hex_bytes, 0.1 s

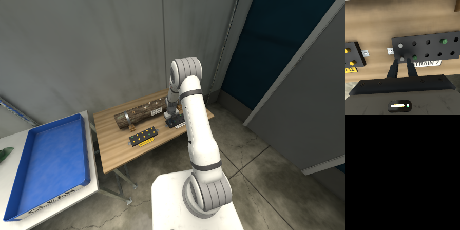R -7 738 583, 0 100 1, 86 0 50, 23. Camera 793, 0 75 67, 100 0 0

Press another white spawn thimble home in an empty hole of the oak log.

800800836800800800CA7
